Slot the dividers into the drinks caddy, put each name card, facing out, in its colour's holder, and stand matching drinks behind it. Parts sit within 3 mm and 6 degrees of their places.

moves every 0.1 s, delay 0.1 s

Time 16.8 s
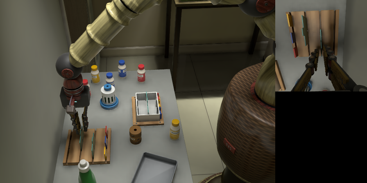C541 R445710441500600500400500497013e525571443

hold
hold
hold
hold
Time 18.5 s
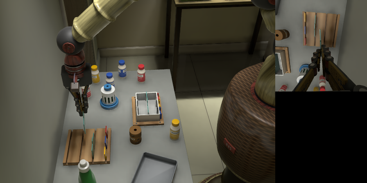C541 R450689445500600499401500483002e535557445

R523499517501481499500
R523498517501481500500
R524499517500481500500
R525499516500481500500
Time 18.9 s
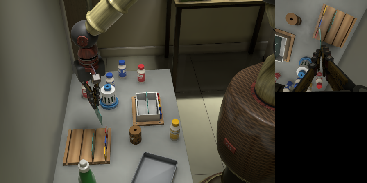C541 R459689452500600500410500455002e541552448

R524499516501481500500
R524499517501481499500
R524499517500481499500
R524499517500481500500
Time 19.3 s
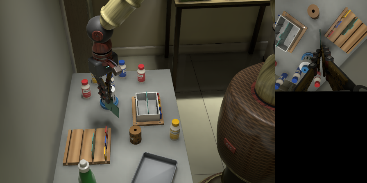C541 R471689461500600499430500429002e548547453

R524499516501481500500
R524499516501481500500
R524498516500480500500
R524499517500481499500
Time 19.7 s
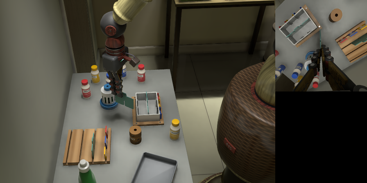C541 R480689467500600499450499413002e553544455

R524499517501481500500
R524499517501481500500
R524499516500481500500
R523503516500481500500
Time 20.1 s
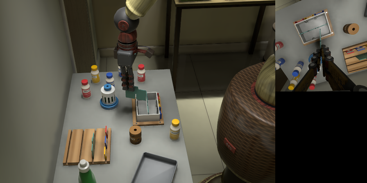C541 R490689475500600499478499403002e558541459

R522508515501482500500
R516513510501488499500
R508514505501494500500
R503509501
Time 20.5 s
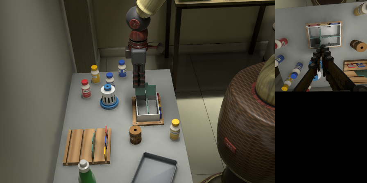C541 R498693481500600499502499400002e560541462

R501502499500500500500
R502498499
hold
hold
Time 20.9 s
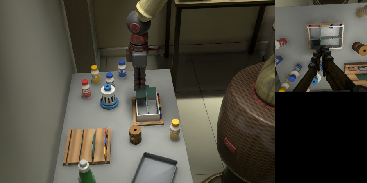C541 R499696481500600499504499400002e559543463

hold
R501499500
R503501500
R504502499
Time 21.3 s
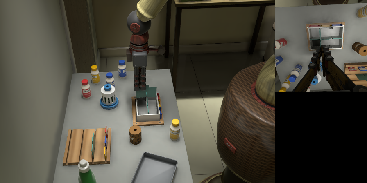C541 R499696481500600499504499400002e559543463

R503503499
R502503500
R501504500
R501504500
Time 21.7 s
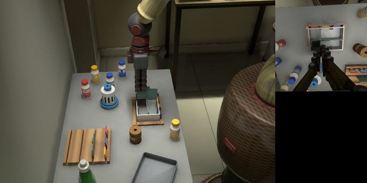C541 R500698481500600499504499400002e558544463

R501504499
R501503499
R501503500
R501504500
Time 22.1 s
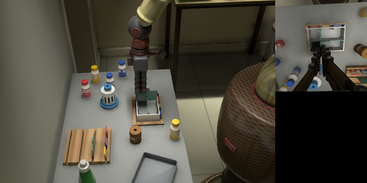C541 R499701481500600499504499400002e557545464

R502504499
R502504499
R502504500
R501504500
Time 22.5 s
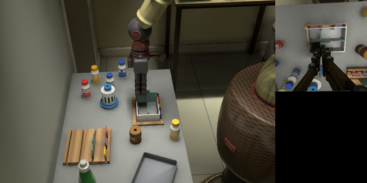C541 R500703481500600499504499400002e555546464

R501504500
R501503499
R502503499
R502504499
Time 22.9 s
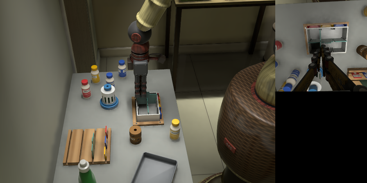C541 R499706481500600499504499400002e554548465

R501504500
R501504500
R501504500
R501503500
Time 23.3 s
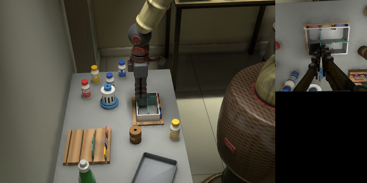C541 R500708481500600499504499400002e553549465

R501503500
R501502499500500500510
R501500499500500500507
hold
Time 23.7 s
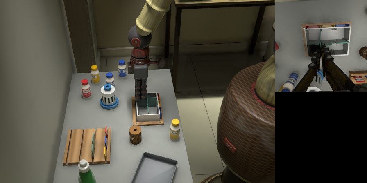C541 R499710481500600499504499400002e551551465

hold
hold
hold
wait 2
R502490500
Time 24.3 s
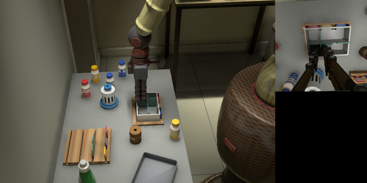C541 R499710481500600499504499400013e551551465

R501482499500499500500
R499478496500497500500
R496480492500494500500
R490485484500489500500
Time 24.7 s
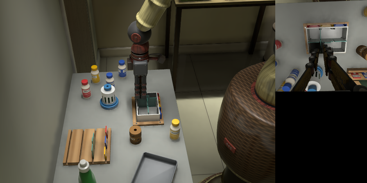C541 R499704481500600499506499400013e554547464

R485491477500484500500
R483495473500482500500
R483495473500481500500
R484495473500481500500
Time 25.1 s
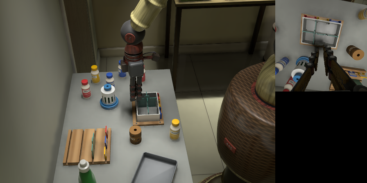C541 R493700472501600500527499404013e553546459

R484495473500481500500
R483496474500481501500
R483497474499482501500
R483497473499482500500
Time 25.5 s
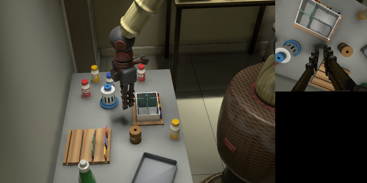C541 R485699460501600500554500416013e550548452

R483497473500481500509
R483496473500481501500
R484497474499482501500
R484496474499482500500
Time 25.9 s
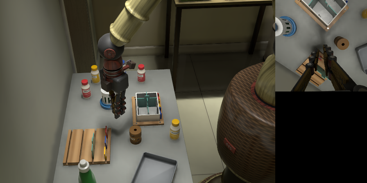C541 R477699449501600500575500434013e546550446

R483497474500481500500
R483497473500481501500
R484498473499481501500
R483498473499481501500
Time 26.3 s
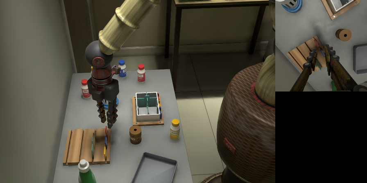C541 R468698436501600500592499462022e541554439

R483498474500482500500
R483499474500482500500
R484501474500482501500
R487502479500485501500
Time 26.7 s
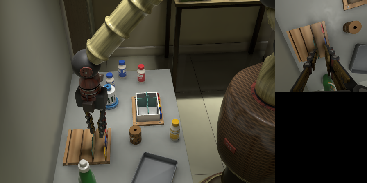C541 R461698426501600500599499486022e537557435

R492503485500489501500
R497502493499495500500
hold
hold
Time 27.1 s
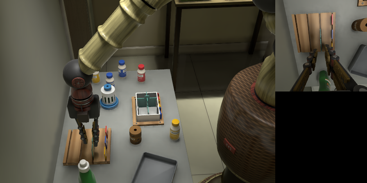C541 R456700419501600500600499502022e534561431

hold
R502505501500500500491
R502512501
R502516501
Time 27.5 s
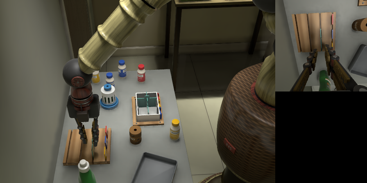C541 R456701419501600500600499502022e534561432

R501516500
R501513500
R502510500
R502505500
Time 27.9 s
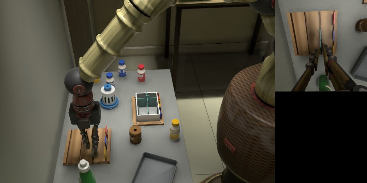C541 R456708419501600500600499502013e531566431

hold
hold
R501498500500500500487
hold
hold
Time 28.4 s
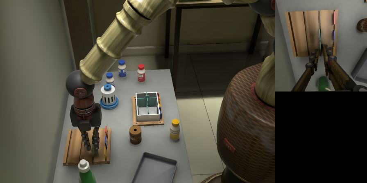C541 R457710419501600500600499502013e531567431

hold
hold
hold
hold
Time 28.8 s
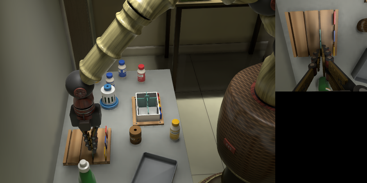C541 R456710419501600500600499502003e531567431

hold
hold
hold
R501489500
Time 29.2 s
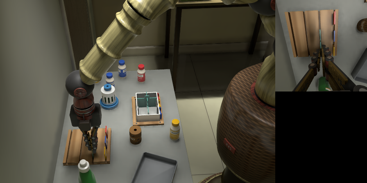C541 R457710419501600500600499502002e531567431

R501480501
R504470504500503501500
R510468508500508500500
R514473515500513500500
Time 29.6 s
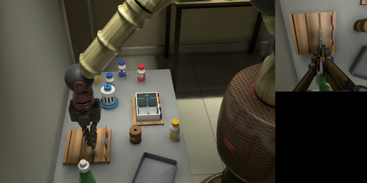C541 R457703420501600500600499501002e534562432

R518485520500517499500
R519493522500519499500
R519495522500519500500
R520496522501519500500
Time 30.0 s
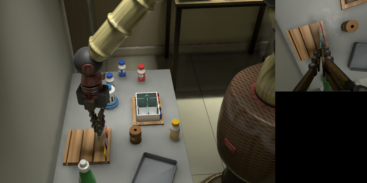C541 R465695429501600499596499473002e542553438

R520496522501519500500
R520495522500519499500
R520495522500519499500
R520495522500519500500
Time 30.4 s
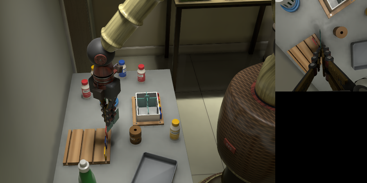C541 R472694438500600499586499450002e546550441

R520495522500519500500
R520495521500519500500
R519496522501519500500
R520496522501519499500
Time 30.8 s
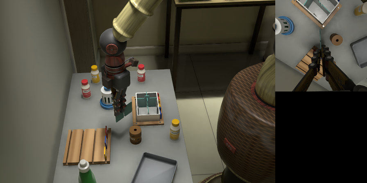C541 R480693447500600499568499427002e551546446

R520495522500519499500
R519495521500519500500
R520496521500519500500
R520495522501519500500
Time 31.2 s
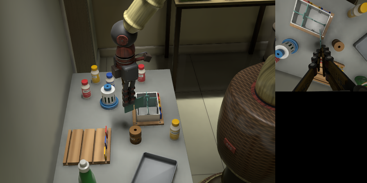C541 R489692458500600499541499409002e558542452

R520496522501519499500
R519499521500519499500
R518504520500518500500
R513510513500512500500
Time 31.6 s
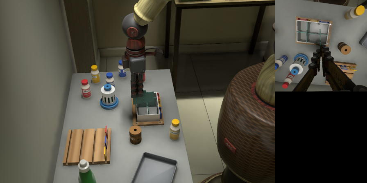C541 R497691467500600499516499401002e561540455

R507513506501506500500
R502509502501502500500
hold
hold
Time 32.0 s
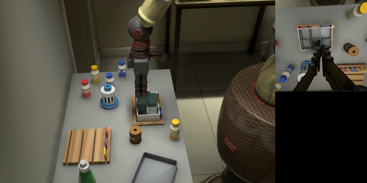C541 R500696471500600499504499400002e560542457

hold
hold
R501499499
R502501499
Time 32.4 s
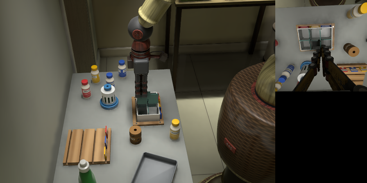C541 R500696471500600499504499400002e560542457

R502502499
R502503499500501500500
R502504500
R502504500
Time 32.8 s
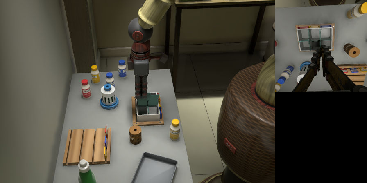C541 R500697471500600499503499400002e559542458

R501504500
R501503499
R502503499
R502503500
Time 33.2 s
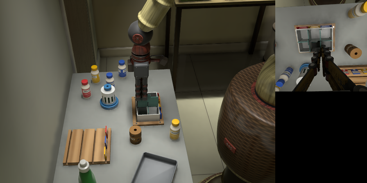C541 R500700471500600499503499400002e558544458

R501504500
R502505500
R502505499
R502504499
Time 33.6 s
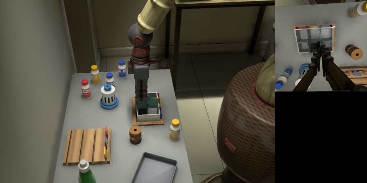C541 R500702471500600499503499400002e557545458

R502504499
R502504500
R501504500
R501504500
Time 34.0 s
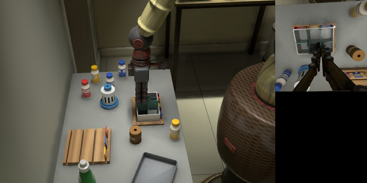C541 R500705471500600499503499400002e555547459

R502504500
R502503499
R501503499
R501504500
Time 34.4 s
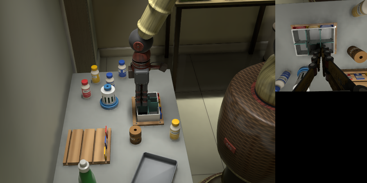C541 R500707471500600499503499400002e554548459

R502504500
R502504500
R502503499500500499510
R501501499500500499507
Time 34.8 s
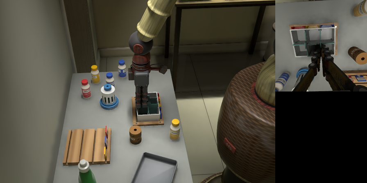C541 R500710471500600499503499400002e552550459

hold
R502498500
hold
hold
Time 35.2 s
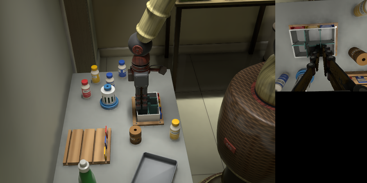C541 R500710471501600499503499400012e551550459

hold
hold
R501490499
R501482499
R499478498500497501500
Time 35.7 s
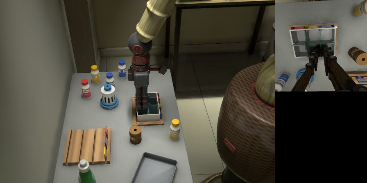C541 R500709471501600499503499400013e552549459

R497481496500494500500
R493486493500489500500
R489493490500483500500
R487497488500481500500
